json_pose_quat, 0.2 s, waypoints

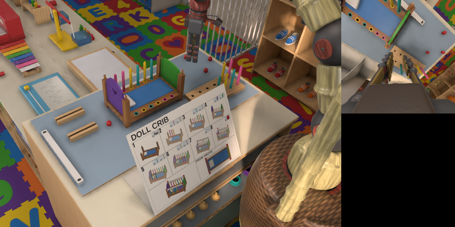R 681 -17 231, 1 0 -100, 68 -73 0, 30. Base. Camera -225 736 1037, 58 -42 -70, -55 -84 5
{"arm": {"position": [0.681, -0.017, 0.231], "rotation": [0.001, -0.931, -0.365, -0.004], "gripper": 0.030}, "base": [0.000, 0.000, 0.000]}

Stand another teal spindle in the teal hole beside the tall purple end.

{"arm": {"position": [0.668, -0.032, 0.224], "rotation": [-0.002, -0.899, -0.437, -0.003]}}
